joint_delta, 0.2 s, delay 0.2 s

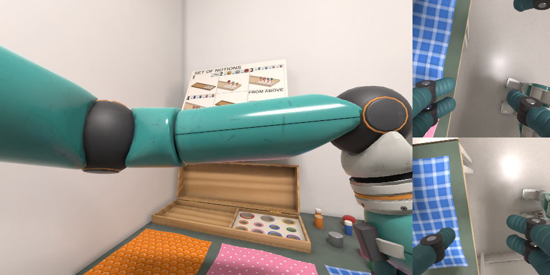R joints 99 69 -95 111 93 -70 -119, 442 -227 134, 0 -1 -100, -100 0 0, 53, tips 0 -36 145, 12 34 147, -12 34 147. L joints 84 23 -65 89 78 -78 92, 425 -111 125, -3 -30 -95, -98 -18 8, 53, tips 0 35 145, 12 -35 147, -12 -35 147. Torso joints 468. Base. Head 23 0. Camera 190 36 331, 92 39 0, 39 -92 0

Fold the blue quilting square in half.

R499499500499500500500501t500500500i500500500m500500500 L581527413480601491451501t500500501i500500499m500500499 E500499
